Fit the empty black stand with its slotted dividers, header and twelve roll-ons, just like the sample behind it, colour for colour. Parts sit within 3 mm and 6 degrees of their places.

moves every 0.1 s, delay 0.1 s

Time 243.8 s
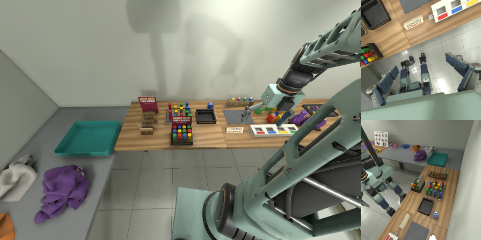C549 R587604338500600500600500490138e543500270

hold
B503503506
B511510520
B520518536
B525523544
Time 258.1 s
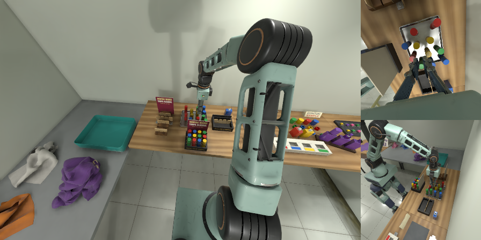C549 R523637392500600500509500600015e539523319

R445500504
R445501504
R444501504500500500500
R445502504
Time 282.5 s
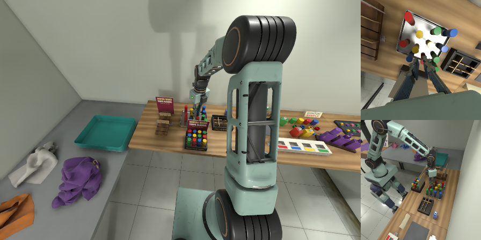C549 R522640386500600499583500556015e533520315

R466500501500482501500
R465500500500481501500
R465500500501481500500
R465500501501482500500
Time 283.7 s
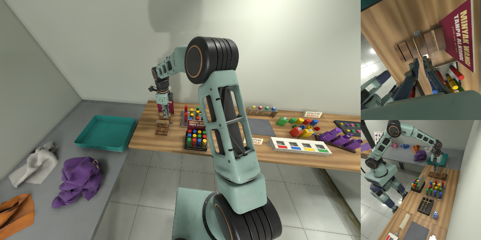C549 R471642386501600499515501599015e514531322

R487516500501494501500
R495514500
R500509500
R500503500500500500500
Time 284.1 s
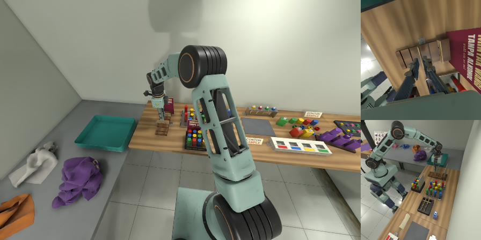C549 R467648386500600500510500600015e512534324

hold
hold
R501507500
R501513500
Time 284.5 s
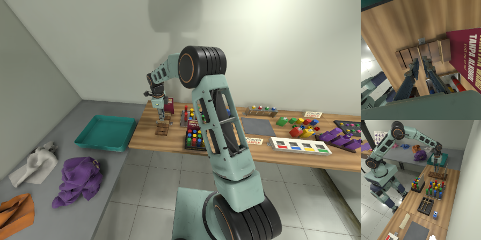C549 R467648386500600500509500600015e511534324

R501516500
R500513500
R500509500
R500506500
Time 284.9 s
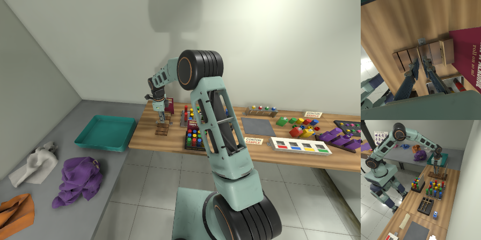C549 R468655386500600500510500600015e511537326

hold
hold
R500499500500501500485
hold
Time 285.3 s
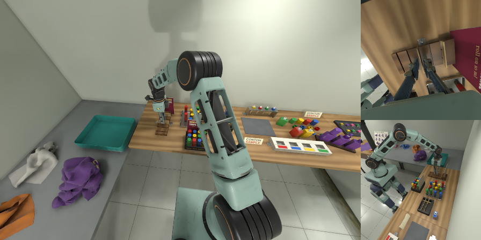C549 R468655386500600500510500600015e511537327

hold
hold
hold
hold
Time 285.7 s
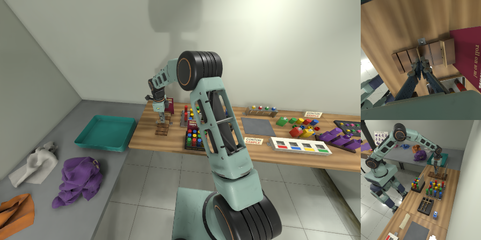C549 R468655386500600500510500599002e511537327

hold
R500494500
R500487500
R500476500
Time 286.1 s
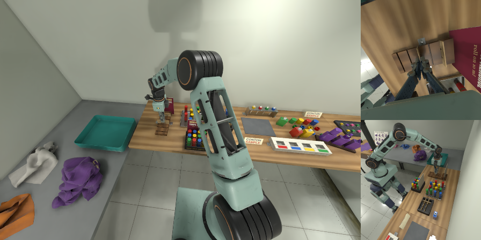C549 R468653386500600500510500599002e511536326

R501469500500501500500
R506466500500505500500
R514470500500508500500
R526476500500511500500
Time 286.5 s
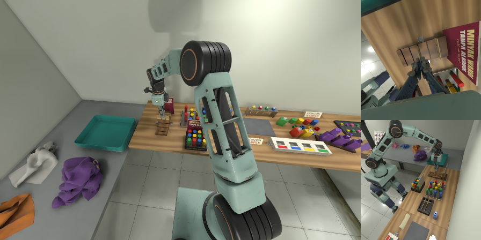C549 R471639386500600501517499599002e514529321

R536482499499514500500
R541489499499516500500
R543495499500517500500
R542498499500518500500
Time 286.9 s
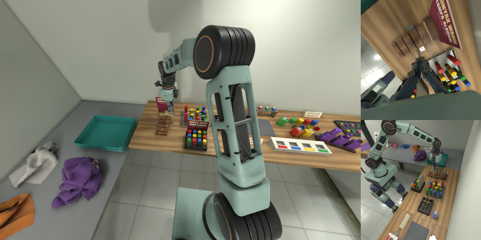C549 R487634386500600500539500592002e522522316

R541499499500518500500
R539500499499517499500
R538500500499517499500
R538501499500518499500
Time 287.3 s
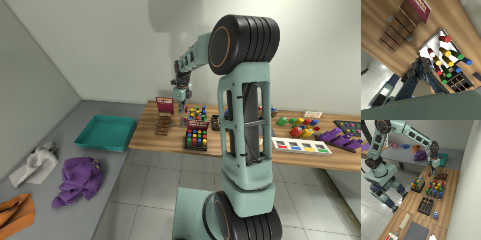C549 R505634386500600500562500579002e528519314

R537500499500518500500
R536499499500518500500
R536500500500517500500
R536501499500517500500
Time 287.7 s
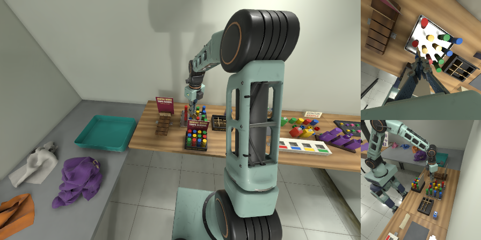C549 R518634386500600500579500562002e531518313

R537500499500518499500
R537499499500518499500
R537500499500518500500
R540500499500518500500
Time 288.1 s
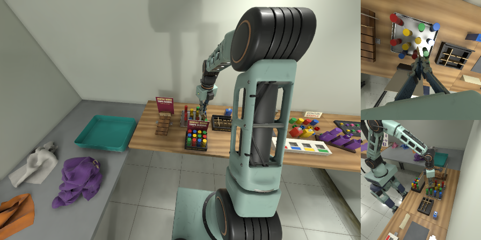C549 R535634386500600500592500539002e536517312

R541500499500517500500
R543500499500517500500
R545501499500518499500
R546504500500517499500
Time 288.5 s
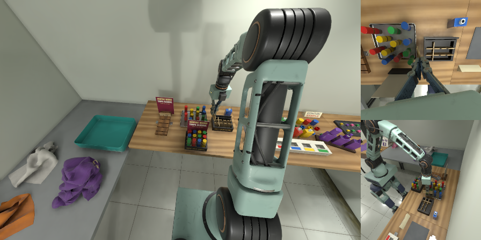C549 R555634385500600500600500509002e542517312

R544507500500514500500
R533512499500511500500
R522516499501508499500
R510517500501504499500
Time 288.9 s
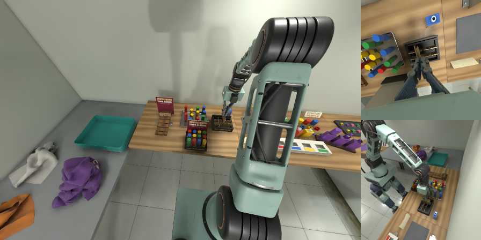C549 R570639385500600500600500492002e548521315

R503514500
R500508500500500500500
R499503500
hold
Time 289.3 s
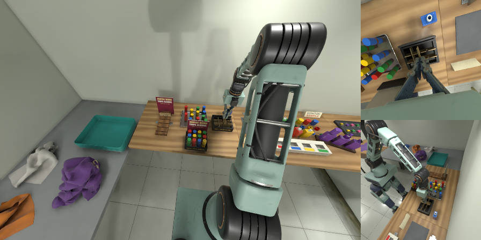C549 R571643385500600500600500491002e548522317

hold
R500503500
R500506500
R500507501499499500500
R500506501
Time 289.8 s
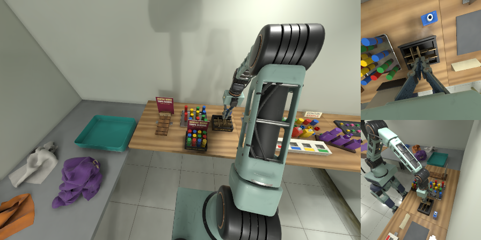C549 R571644385500600500600500491002e549523318

R500507500
R500508500500500499500
R500508500
R499507500
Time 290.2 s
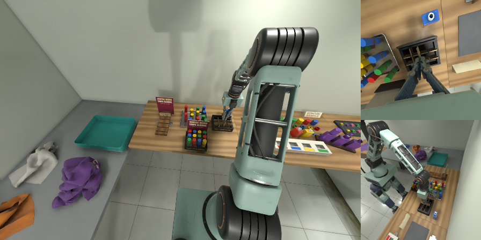C549 R571648386501600499600499492002e548525320

R500506500
R500504500
R500503499
R500502498
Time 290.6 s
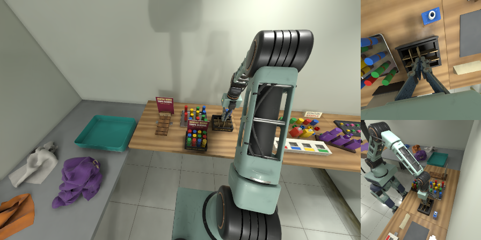C549 R570650386501600499600499492002e549526320

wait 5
R500501499
hold
hold
R500500499
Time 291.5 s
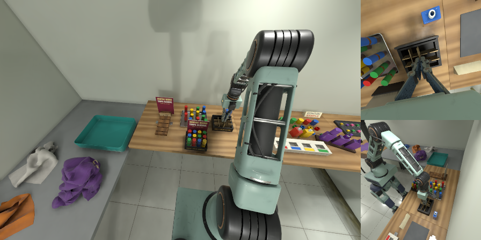C549 R571650385501600499600499492002e549526320

hold
R500501499
R500504499500500501500
R500506500
R500507500
R500507500
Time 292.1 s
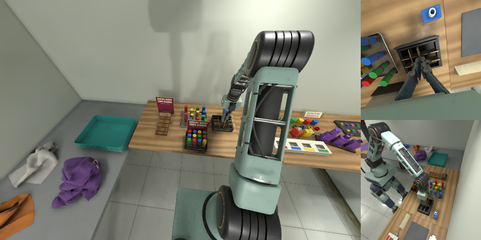C549 R570652385500600499600500492002e549526321

R500507500
R500506501
R500506501
R500505501
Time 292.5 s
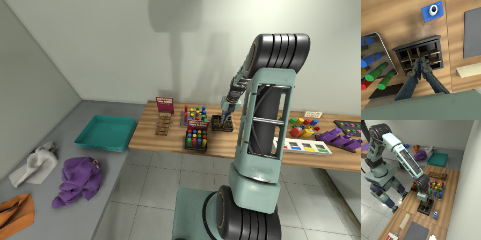C549 R570655385500600499600500492002e550528322

R500503500
R500503500500500500510
R500503500500500500509
hold
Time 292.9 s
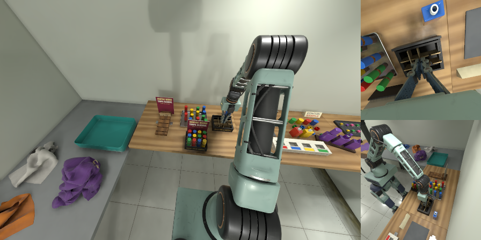C549 R570656385500600499600500492013e550529323

hold
R501495500
R500487500
R497478501500498500500
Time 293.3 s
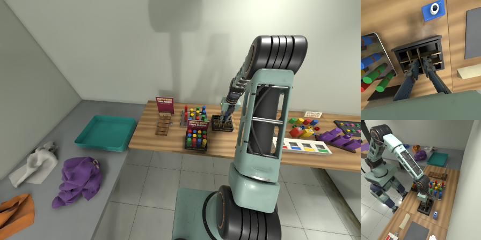C549 R571655385500600499600500492015e550527322

R490472502500494500500
R479472504500490500500
R466476506501486500500
R457484507501483500500
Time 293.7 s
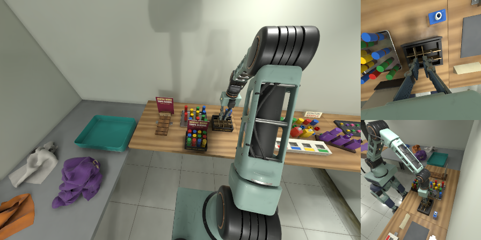C549 R564644386500600500600500503015e546522317

R455490508501482500500
R456495508501482500500
R457498508501482500500e482500501
R459500507501481499500e483502502
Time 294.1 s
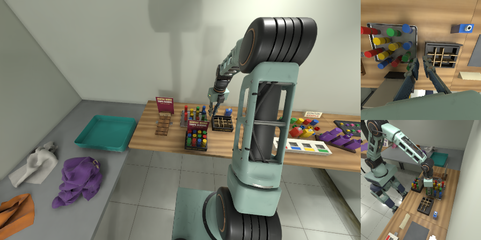C549 R545640389500600502596499529015e539520316

R461501507501482499500
R461500507501482500500
R462500507501481500500
R462500507501481500500
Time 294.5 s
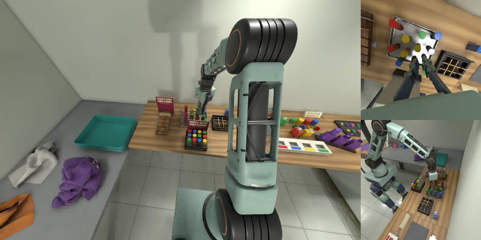C549 R528639392501600503584498554015e533521317

R463500507501482499500
R463500506502482499500
R462500506502482499500
R462500507501482499500
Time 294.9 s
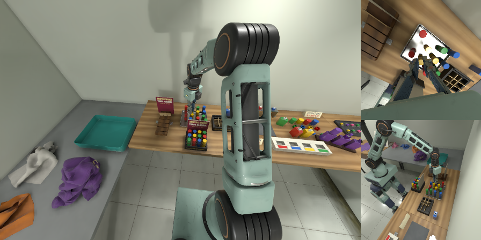C549 R514639394501600505568496573015e529523318

R461500507501482499500
R460501507501481499500
R458501507501481499500
R455503508501482499500
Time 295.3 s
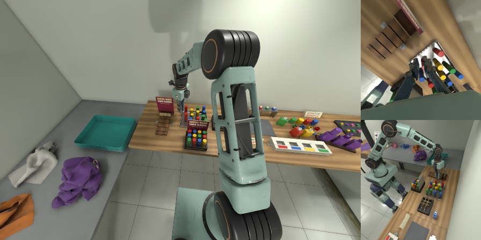C549 R497639397501600507545493589015e523526321

R452505509502482499500
R456509508502484499500
R462513506501487499500
R474515505501491499500
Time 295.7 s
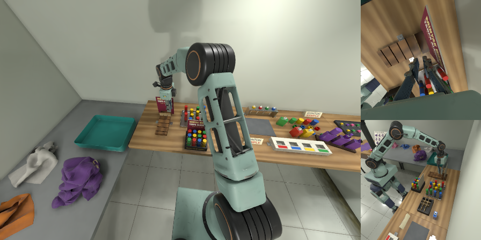C549 R475642401501600509518491598015e513536326

R486515503501494500500
R495510501
R498504500500499500500
R499501500
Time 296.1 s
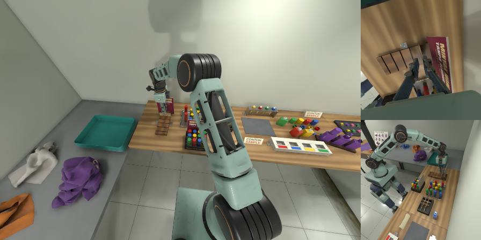C549 R469647402501600510511490599015e511539328

hold
hold
hold
hold
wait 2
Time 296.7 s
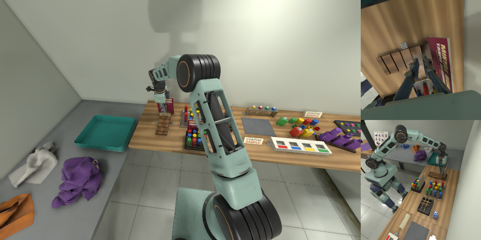C549 R469648402501600509510491599015e510540328

R500506504
R501512508
R501516507
R500515503
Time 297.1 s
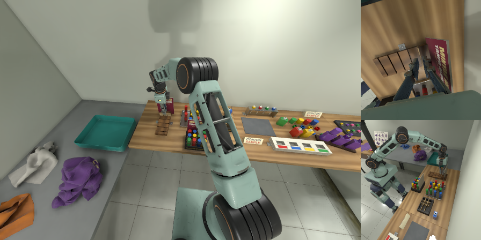C549 R469652404501600509510491599015e510543330

R500511500
R500506500
R500502500
hold
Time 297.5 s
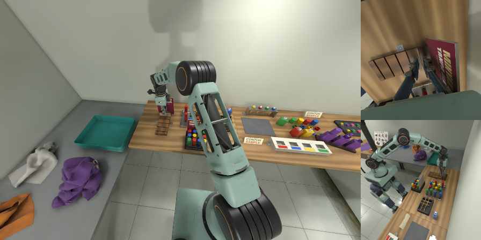C549 R469655404501600509510491599015e509545331

R500500500500500500485
hold
hold
hold
hold
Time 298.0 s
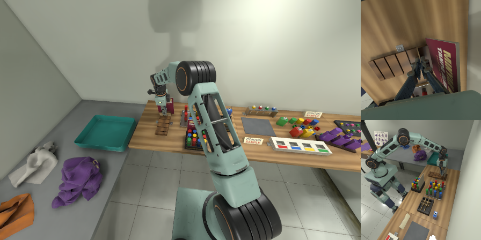C549 R469655404501600509510491599002e509545331

hold
R500499501
R500494501
R500487501
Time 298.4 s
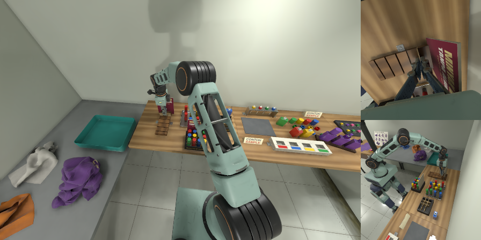C549 R469655404501600509510491599002e509545331

R501481501501501501500
R502479500501503501500
R506471500500507501500
R512463499500510501500
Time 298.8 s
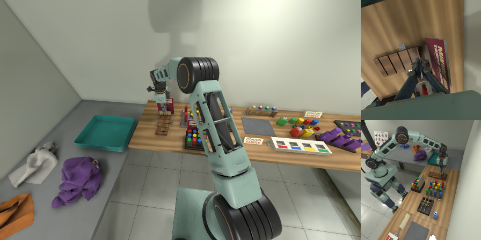C549 R470649403501600509511491599002e511541329

R523463495499512501500
R533469493499514501500
R541478492499516501500
R547485491498518501500
